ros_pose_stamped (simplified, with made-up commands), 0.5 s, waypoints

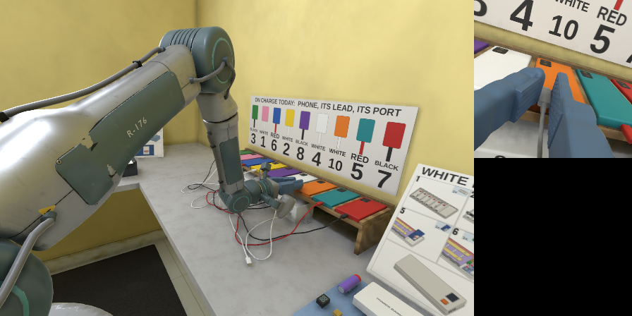R 588 502 129, 95 32 -3, 32 -95 1, 11. Base. Camera 225 -164 426, 21 94 -28, 98 -21 4
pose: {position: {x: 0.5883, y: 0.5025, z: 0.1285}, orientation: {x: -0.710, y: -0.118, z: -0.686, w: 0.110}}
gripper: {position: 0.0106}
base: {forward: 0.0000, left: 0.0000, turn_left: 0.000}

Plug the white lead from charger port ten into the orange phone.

pose: {position: {x: 0.5697, y: 0.4775, z: 0.1114}, orientation: {x: -0.726, y: -0.121, z: -0.668, w: 0.110}}
gripper: {position: 0.0058}
base: {forward: 0.0001, left: 0.0000, turn_left: 0.000}
